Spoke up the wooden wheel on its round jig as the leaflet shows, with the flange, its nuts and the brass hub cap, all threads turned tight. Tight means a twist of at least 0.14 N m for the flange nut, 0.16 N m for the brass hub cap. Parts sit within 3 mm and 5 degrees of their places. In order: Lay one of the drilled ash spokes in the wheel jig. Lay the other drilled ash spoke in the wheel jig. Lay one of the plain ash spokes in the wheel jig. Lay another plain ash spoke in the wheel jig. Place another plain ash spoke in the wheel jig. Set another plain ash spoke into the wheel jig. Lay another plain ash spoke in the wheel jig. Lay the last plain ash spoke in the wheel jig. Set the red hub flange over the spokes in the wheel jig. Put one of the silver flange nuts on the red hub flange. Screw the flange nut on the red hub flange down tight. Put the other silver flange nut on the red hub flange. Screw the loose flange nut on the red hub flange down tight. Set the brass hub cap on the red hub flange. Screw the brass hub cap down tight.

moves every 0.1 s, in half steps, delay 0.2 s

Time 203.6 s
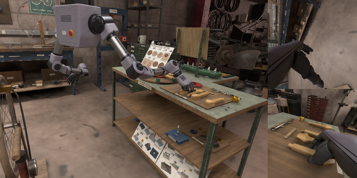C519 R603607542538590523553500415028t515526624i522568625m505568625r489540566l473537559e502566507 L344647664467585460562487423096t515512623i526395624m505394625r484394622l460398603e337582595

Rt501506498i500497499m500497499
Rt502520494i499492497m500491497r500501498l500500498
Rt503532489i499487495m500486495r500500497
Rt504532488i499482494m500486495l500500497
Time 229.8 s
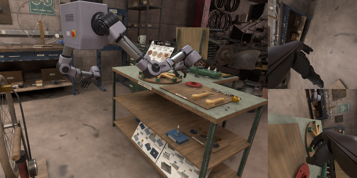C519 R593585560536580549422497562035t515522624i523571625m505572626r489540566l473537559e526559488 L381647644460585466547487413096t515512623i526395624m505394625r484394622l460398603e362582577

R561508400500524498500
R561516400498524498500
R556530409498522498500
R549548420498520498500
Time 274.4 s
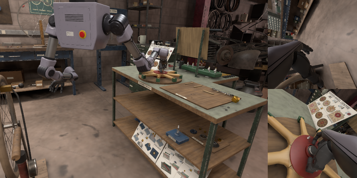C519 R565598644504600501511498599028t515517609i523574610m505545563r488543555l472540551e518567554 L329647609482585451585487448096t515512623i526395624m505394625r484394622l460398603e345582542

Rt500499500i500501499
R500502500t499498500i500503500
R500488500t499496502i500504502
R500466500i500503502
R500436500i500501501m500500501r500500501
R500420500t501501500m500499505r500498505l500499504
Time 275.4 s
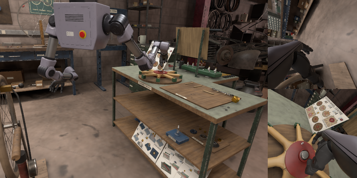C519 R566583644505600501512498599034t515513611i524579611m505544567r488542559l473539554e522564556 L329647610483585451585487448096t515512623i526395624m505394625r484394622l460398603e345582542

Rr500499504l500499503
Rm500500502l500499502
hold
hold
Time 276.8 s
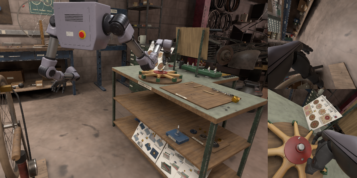C519 R573580631504600501517499599032t516514610i524578611m505544574r489540566l473537559e525562549 L335646609480585452582488444096t515512623i526395624m505394625r484394622l460398603e348582540

B451463436
B451463436
B455467442
B464473453
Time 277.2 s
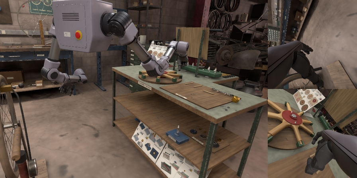C519 R596580578505600500534499594032t516514610i524578611m505544574r489540566l473537559e533563508 L358647598472585456571487430096t515512623i526395624m505394625r484394622l460398603e357582530

B475481467
B488490483
hold
hold
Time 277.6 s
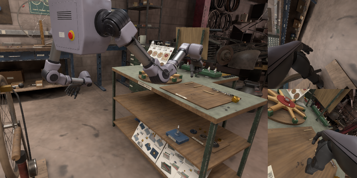C519 R605580539504600499545499589032t516514610i524578611m505544574r489540566l473537559e535563474 L371647587466585460561487422096t515512623i526395624m505394625r484394622l460398603e364582520

hold
hold
hold
hold
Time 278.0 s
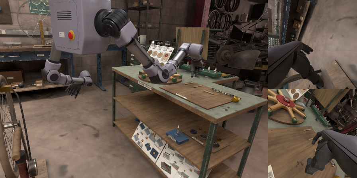C519 R605580540504600499545499589032t516514610i524578611m505544574r489540566l473537559e535563472 L371647589466585460561487422096t515512623i526395624m505394625r484394622l460398603e364582519

hold
hold
hold
R510500483500506500500t500502498i500498498
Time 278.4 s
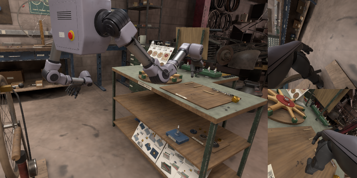C519 R606580539504600499545499589032t516514610i524578611m505544574r489540566l473537559e535563472 L371647589467585460561487422096t515512623i526395624m505394625r484394622l460398603e364582519

R522502461500512500500t500506498i500495498
R537504435500522500500t500509499i499491499
R549506416500530502500t500511500i499490500
R554506407502534502500t500506500i500499500
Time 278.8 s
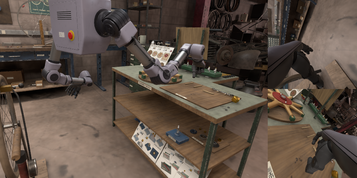C519 R608580534504600499550499586027t516517608i523575610m505544574r489540566l473537559e536563469 L371647589467585460561487422096t515512623i526395624m505394625r484394622l460398603e364582519

R554504405502538502500t501507498i500494497m500500498r500500499l500500499
R552504409502538500500t500497500i500497500m500500501r500500501l500501500
R550506414502538500500t500499500m500500501l500500501
R548508414500538500500t500499501i500498501m500500501l500500501
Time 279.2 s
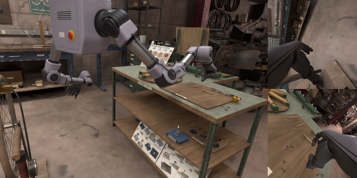C519 R619581515503600499571499571014t516527608i523568609m505544573r489540565l473537559e540560453 L372647588467585460561487422096t515512623i526395624m505394625r484394622l460398603e364582519

R548512414500538500500t500503500
R550518414500540500500
R549526416502538500500t500507498i499492497m500500498r500500498l500500498
R547540420502538500500t499500500i500499500m500499500r500499500l500500499
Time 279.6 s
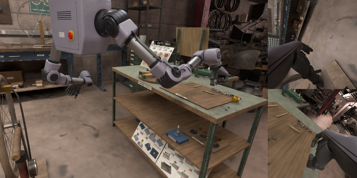C519 R630583497502600499587499549013t516526608i523565609m505544574r489540566l473538560e542556441 L371647589467585460561487422096t515512623i526395624m505394625r484394622l460398603e364582519

R543556423502538500500t500501500i500499500m500500501
R535574438500536500500i501504502m500500501r500500501l500500501
R525584455500534498500
R512572479500524498500
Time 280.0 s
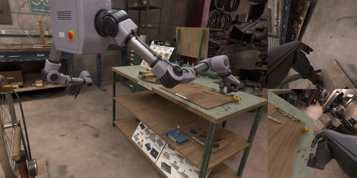C519 R639592481501600500597499523009t515529608i522562609m505543574r489540566l473538559e543554436 L372647588467585460561487422096t515512623i526395624m505394625r484394622l460398603e364582519

R503554492500516498500
R500526500
R500510500
hold
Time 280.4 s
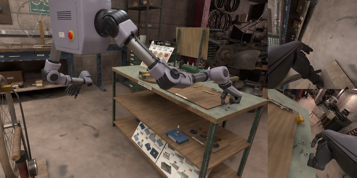C519 R641605476502600501600498508010t516529608i522564610m505544574r489540566l473538560e541558441 L371647589466585460561487422096t515512623i526395624m505394625r484394622l460398603e364582519

R500502502
hold
hold
hold
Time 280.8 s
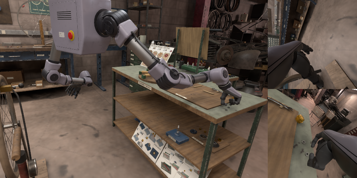C519 R641606476502600500600498508010t516529608i522564610m505544574r489540566l473538560e540558442 L371647588466585460561487422096t515512623i526395624m505394625r484394622l460398603e364582519

R498510498500504500500
R498522498
R496530500500504502500
R498528500500504500500
R498526500
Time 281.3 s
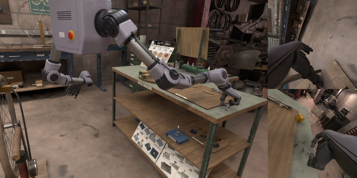C519 R641608476502600500600498506010t516529608i522564610m505544574r489540566l473538560e540559443 L372647589467585460561487422096t515512623i526395624m505394625r484394622l460398603e364582519

R498524500
R500514500
hold
R500502500
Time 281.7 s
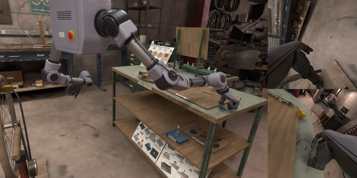C519 R641614476502600500600498505010t516529608i522564610m505544574r489540566l473538560e539560445 L371647589466585460561487422096t515512623i526395624m505394625r484394622l460398603e364582519

hold
Rt500503501i500498500
Rt500506501i500495500
hold
Ri500495500
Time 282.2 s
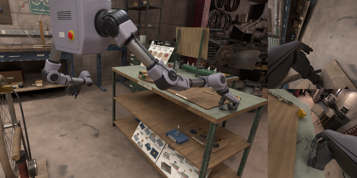C519 R641614476502600500600498505009t516530608i522564610m505544574r489540566l473538560e539561445 L372647589467585460561487422096t515512623i526395624m505394625r484394622l460398603e364582519

Ri500495500
Rt500498499i500498499
Rt500501498i500497497m500500498r500500497l500500498
Rt501502498i500497497m500500497
Rt501505498i500496498m500500497r500500497l500500497
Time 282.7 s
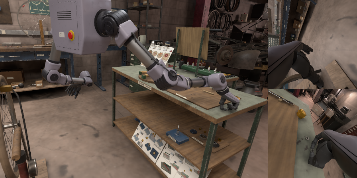C519 R641614476502600500600498505002t516534609i522558610m505544574r489540566l473538560e539561445 L372647589467585460561487422096t515512623i526395624m505394625r484394622l460398603e364582519

Rm500500497r500500497
Rt500504499m500500497r500500497l500500498
Rm500500497l500500498
Rm500500497r500500497l500500498
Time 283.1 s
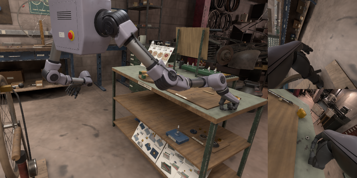C519 R641614476502600500600498505002t516534607i522558609m505544571r489540563l473538557e539561445 L372647589467585460561487422096t515512623i526395624m505394625r484394622l460398603e364582519

R500502500i500496499m500500497l500500498
hold
R500500500m500500497r500501498l500501498
R500494500
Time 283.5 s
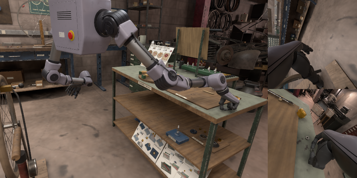C519 R641614476502600500600498505002t515534607i522557609m505544567r489540559l473538555e539561445 L372647589467585460561487422096t515512623i526395624m505394625r484394622l460398603e364582519

R500488500
R500480500t501505499i500495498m500501498r500501498l500501498
R500476500
R500462500
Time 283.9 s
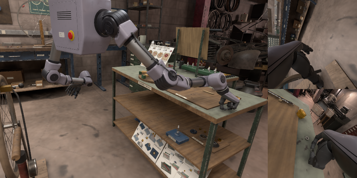C519 R641613476502600500600498505002t515534608i522557610m505544564r488541557l473539553e539560445 L371647589466585460561487422096t515512623i526395624m505394625r484394622l460398603e364582519

R500446500
R502424500
R502408500
R502400500
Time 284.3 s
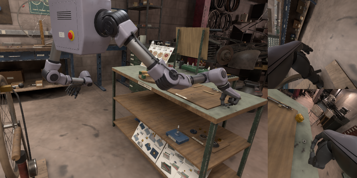C519 R641606476502600500600498505002t515534608i522557610m505545563r488542556l472539551e540559442 L371647589467585460561487422096t515512623i526395624m505394625r484394622l460398603e364582519

R500408500
R500430500500500502500
R500452500
R500474500
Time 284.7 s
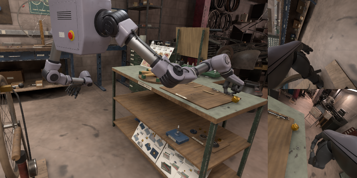C519 R641586476502600500600498505002t515534608i522557610m505545563r488542556l472539551e544553436 L372647589467585460561487422096t515512623i526395624m505394625r484394622l460398603e364582519

hold
hold
hold
B502502501
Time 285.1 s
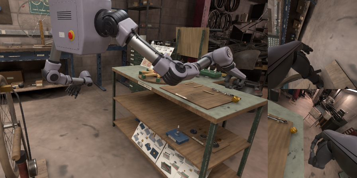C519 R641580476502600500600498505002t515534608i522557610m505545563r488542556l472539551e546550435 L371647589467585460561487422096t515512623i526395624m505394625r484394622l460398603e364582519

B506507505
B513515511
B520524518
B526533523
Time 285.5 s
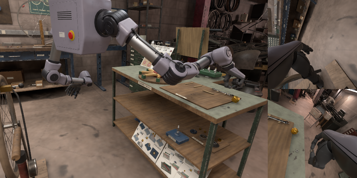C519 R641580480502600500600498505002t515534608i522557610m505545563r488542556l472539551e546550437 L370647589467585459562487423096t515512623i526395624m505394625r484394622l460398603e364582520

B531540528
B536545532
B539549535
B542553537
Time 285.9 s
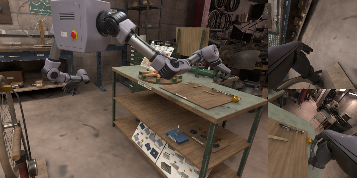C519 R636580513502600500599498512002t515534608i522557610m505545563r488542556l472539551e544550460 L359647603470585457567487427096t515512623i526395624m505394625r484394622l460398603e358582532

B543554539
B544556540
B543555539
B542554538
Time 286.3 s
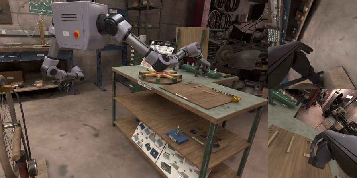C519 R625580562501600500597498523002t515534608i522557610m505545563r488542556l472539551e540550499 L339647622475585454575487435096t515512623i526395624m505394625r484394622l460398603e346582551

B539549535
B534543531
B531538527
B525531522
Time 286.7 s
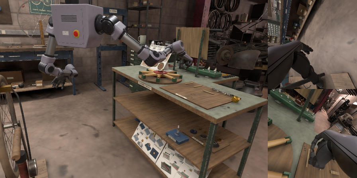C519 R608580609501600500594499533002t515534608i522557610m505545563r488542556l472539551e530550538 L318647639480585452581488443096t515512623i526395624m505394625r484394622l460398603e333582568

B518522516
B512515511
hold
hold
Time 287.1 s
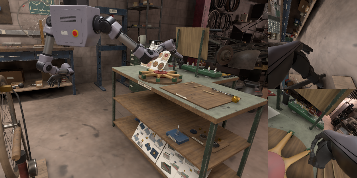C519 R597580634501600501592498539002t515534608i522557610m505545563r488542556l472539551e523550561 L306647647482585451585487448096t515512623i526395624m505394625r484394622l460398603e323582578

hold
hold
hold
hold
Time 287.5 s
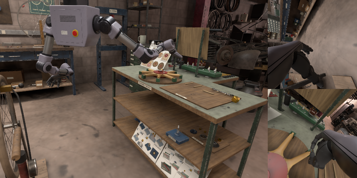C519 R597580635502600501592498539002t515534608i522557610m505545563r488542556l472539551e522550564 L305647647483585451585487448096t515512623i526395624m505394625r484394622l460398603e322582580

hold
hold
R483500508500494500500
R464502518500488500500
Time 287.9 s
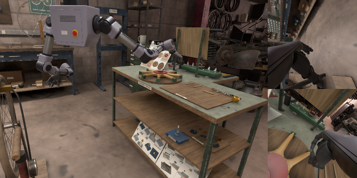C519 R597580636501600501592498539002t515534608i522557610m505545563r488542556l472539551e522550564 L305647647483585451585487448096t515512623i526395624m505394625r484394622l460398603e322582579

R439504529500480500500
R422504539500472500500
R410504545500466500500
R410504545500466502500
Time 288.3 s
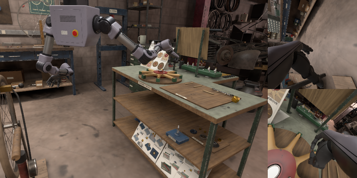C519 R588580640502600501587498549002t515534608i522557610m505545563r488542556l472539551e520552562 L305647647483585451585487448096t515512623i526395624m505394625r484394622l460398603e322582580

R409510545500464502500
R410518545500464502500
R424538537500470500500t502505498i500494496r500501500l500501500
R441552529500476500500
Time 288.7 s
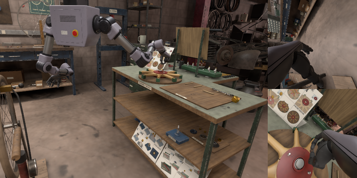C519 R569582649502600501573498569002t515534608i522557610m505545563r488542556l472539551e516558562 L305647647483585451585487448096t515512623i526395624m505394625r484394622l460398603e322582580

R466552516
R487542508500494502500
R500524500
R502510500
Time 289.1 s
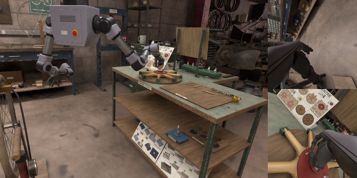C519 R559591655502600501562498578002t516534608i522557609m505545563r488543556l472540551e508565565 L305647647483585451585487448096t515512623i526395624m505394625r484394622l460398603e322582580

hold
hold
R500500500
hold
hold
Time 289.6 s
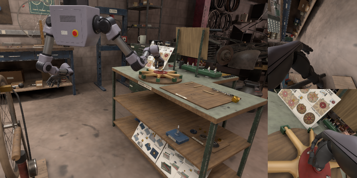C519 R559594655501600501562498578002t516534608i522557609m505545563r488543556l472540551e507566565 L305647647483585451585487448096t515512623i526395624m505394625r484394622l460398603e322582580

hold
R500502500500494500500
R498504500500486500500
R500506500500480500500
R500508500500476500500
R500508500500480500500
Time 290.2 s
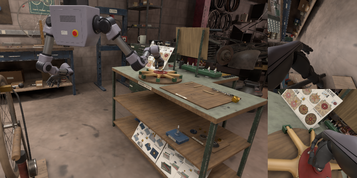C519 R558594655501600501557498582002t516534608i522557609m505545563r488543556l472540551e507566564 L305647647483585451585487448096t515512623i526395624m505394625r484394622l460398603e322582580

R500510500500488500500
R500514500
R500516500
hold
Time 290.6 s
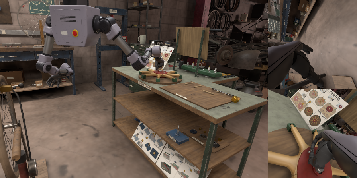C519 R559596655501600501547498588002t516534608i522557609m505545563r488543556l472540551e509564562 L305647647483585451585487448096t515512623i526395624m505394625r484394622l460398603e322582580

Rt500504499i499495498
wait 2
R500506498500542500500t501507497i500493496
R498506496500582500500t501510496i499491495
R496506496500604500500
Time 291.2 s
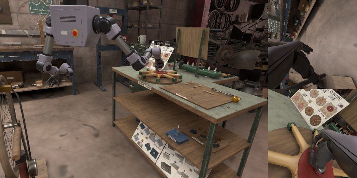C519 R559597655501600501547498589002t516534608i522557609m505545563r488543556l472540551e509565562 L305647647483585451585487448096t515512623i526395624m505394625r484394622l460398603e322582580

R496506498500606500500
R496506498498606500500
R496506500498606500500
R496506500498606500500
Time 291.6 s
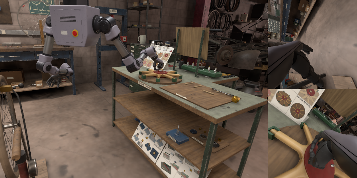C519 R559597654501600501590498543002t515534608i522557609m505545563r488543556l472540551e497572574 L305647647483585451585487448096t515512623i526395624m505394625r484394622l460398603e322582580

R496504500498600498500t502507497i500493496
R496504500498566498500t501502499i500498499
Rt501500500i500501500
Rt501499500
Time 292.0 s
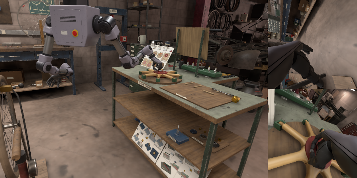C519 R558597654501600500596499472002t515534608i522557609m505545563r488543556l472540551e489569594 L305647647482585451585488448096t515512623i526395624m505394625r484394622l460398603e322582580

Ri500501500
Rt500498500i500502500
Rt500498500i500502500
Rt500498500
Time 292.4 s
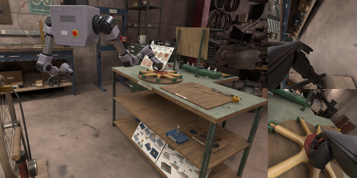C519 R558598654502600500592498462004t515533608i522558609m505545563r488543556l472540551e489568598 L305647647483585451585487448096t515512623i526395624m505394625r484394622l460398603e322582580

Rm500500501
Rt500500501i500501500m500499505r500498505l500499504
Ri500501500m500500506r500497506l501497505
Rm500500506r500497507l501498506
Rm500500506r500499506l500499504
R502500500500494500500m500499505l500500503
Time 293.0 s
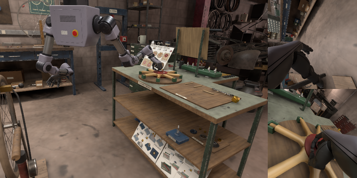C519 R558598654502600499592498462006t515531608i522560609m505544567r488541559l473539554e488568598 L305647647483585451585487448096t515512623i526395624m505394625r484394622l460398603e322582580

R502500502498456500500m500499504l500500502
R502502502494416499500r500500501
R500502498492394499500m500500501l500500501
R500500500492388501500
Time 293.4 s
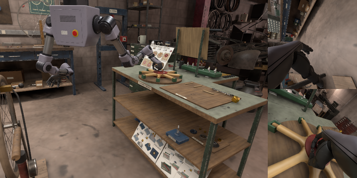C519 R558598655502600499596498473006t515531609i522561609m505543573r489540565l473538558e489569595 L305647647483585451585487448096t515512623i526395624m505394625r484394622l460398603e322582580

R502498502492390501500
R504498504492390503500
R502500502491388505500
R502500502491388505500
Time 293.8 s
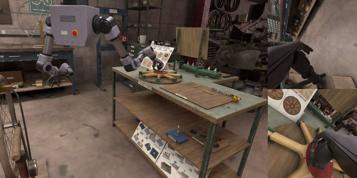C519 R558598654504600494589499546006t515531609i522561609m505543574r489540566l473538559e495572578 L305647647483585451585487448096t515512623i526395624m505394625r484394622l460398603e322582580

R502500504491390507500
R500498504491396509500
R500498502495434507500i500501501
Rt500502500i500499501
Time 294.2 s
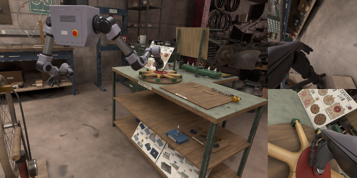C519 R559598655507599490529507595006t515531609i522560609m505543574r489540566l473538559e508565568 L305647647483585451585487448096t515512623i526395624m505394625r484394622l460398603e322582580

R498502498500494502500t500505500i499496501
Ri499495500
R502500500500500500500t501500499i500499499
Rt501503497i500497497m500500499r500500499l500500499
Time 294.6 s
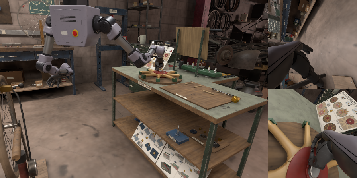C519 R559598655507599490500510599004t515533609i522560610m505543574r489540566l473538559e512561570 L305647647483585451585487448096t515512623i526395624m505394625r484394622l460398603e322582580

Rt502507496i500494496m500500497r500500497l500500497
R500500500500508500500t501505498i500496498
R500500498503548494500m500500497r500500497
R500500498507592489500m500500497r500500497l500500498
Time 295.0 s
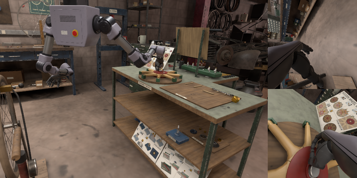C519 R559598655507599490500510599002t515534607i522558609m505543573r489540565l473538558e512560570 L305647647483585451585487448096t515512623i526395624m505394625r484394622l460398603e322582580

R498500496508616485500m500500497l500500498
R498500496508622485500t501505499i500495498m500500497r500500497l500500498
R498500498508620485500t501505498i500494497m500500497r500501497l500500498
R498500498508622483500t501506498i500493497m500500497l500501498
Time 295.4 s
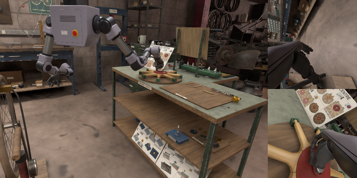C519 R559598654507599489551505586001t515535607i522558609m505543569r489540561l473538555e504568570 L305647647483585451585487448096t515512623i526395624m505394625r484394622l460398603e322582580

R498500500506622483500t501507497i499492496m500500497r500501498l500501498
R496500500506624483500t501508497m500500497r500501498l500501498
R496500500506624483500m500501498
R496498500506614485500t502507498i500493497
